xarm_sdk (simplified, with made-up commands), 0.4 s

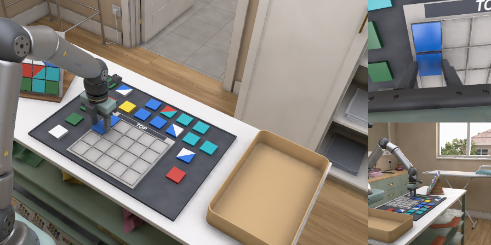R 519 103 898, 0 0 -100, -1 -100 0, 45. Base. Camera -135 -557 1818, 63 33 -70, 53 -85 7
arm.set_servo_cartesian([518.8, 103.0, 897.9, -180.0, 0.2, -0.5])
arm.set_gripper_position(349)
base.move(0.0, 0.0, 0.0)

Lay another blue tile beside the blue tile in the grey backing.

arm.set_servo_cartesian([519.2, 103.0, 891.9, -180.0, 0.1, -0.5])
arm.set_gripper_position(304)
base.move(0.0, 0.2, 0.0)
